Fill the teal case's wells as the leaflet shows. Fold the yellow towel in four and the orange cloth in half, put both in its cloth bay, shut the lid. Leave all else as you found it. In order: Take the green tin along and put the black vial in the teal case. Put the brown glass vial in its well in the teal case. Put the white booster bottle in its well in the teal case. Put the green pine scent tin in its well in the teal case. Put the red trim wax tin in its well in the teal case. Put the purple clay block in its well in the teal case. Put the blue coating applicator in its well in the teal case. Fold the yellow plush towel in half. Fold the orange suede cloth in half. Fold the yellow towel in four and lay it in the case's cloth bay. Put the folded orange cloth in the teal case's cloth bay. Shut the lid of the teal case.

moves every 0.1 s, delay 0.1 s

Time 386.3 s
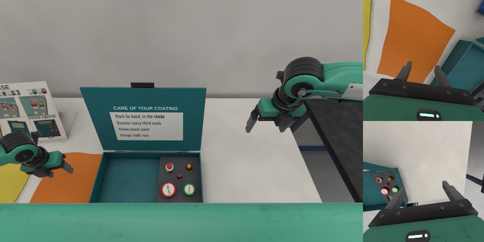C555 R568620324500600500600500501100e649544285 L377669305500600499597500525062e338560240 E500554

L445506506501496500500
L445505506501496500500
L444506505500496501500
L446506505500496501500
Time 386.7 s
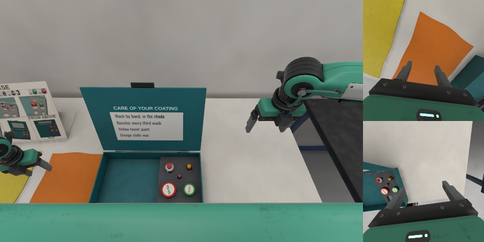C555 R568620324501600500600499501100e650544285 L353672308500600499595500530062e338559237 E500554

L446506506500496500500
L446505506500496500500
L446506505500497501500
L446506505501497501500
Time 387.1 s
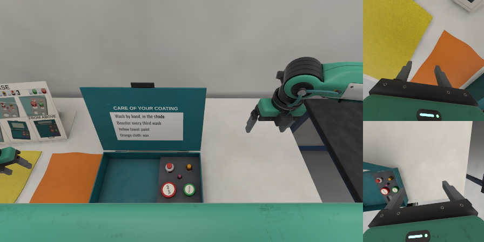C555 R568620324501600500600499501100e650544285 L329675311501600499593500536062e338560240 E500554

L446505505501496500500e501505520
L446505505500496500500e502507526
L446505506500496501500e504510531
L458504505500497501500
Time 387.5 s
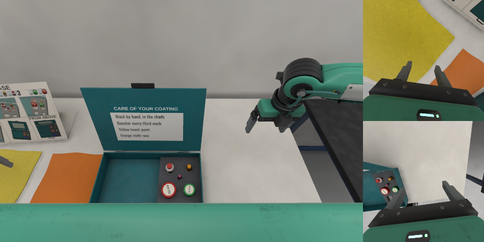C555 R568620324501600500600499501100e650544285 L306678314501600500591499541062e339563250 E500554

L480501501
L496499499
hold
L502498499
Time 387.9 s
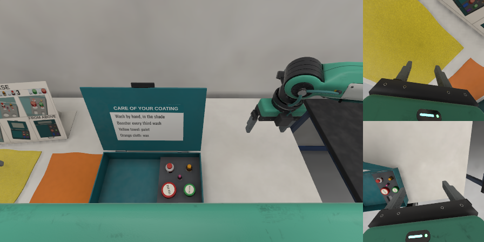C555 R568620324501600500600499501100e650544284 L300678314501600500591499542062e340565253 E500554

hold
hold
L503499500
hold
